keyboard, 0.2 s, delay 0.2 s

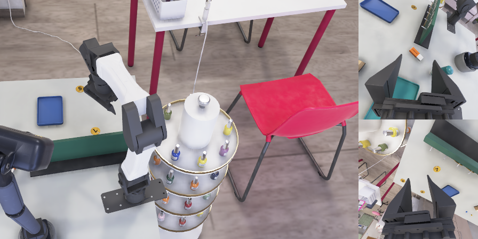R -50 1093 848, 9 97 22, -60 23 -76, 42. L -431 1145 688, 79 56 24, 40 -18 -90, 75. Camera 2046, 10 80 60, 99 -13 0

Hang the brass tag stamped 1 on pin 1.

R> a18 f11 s7 k4 e11 j3
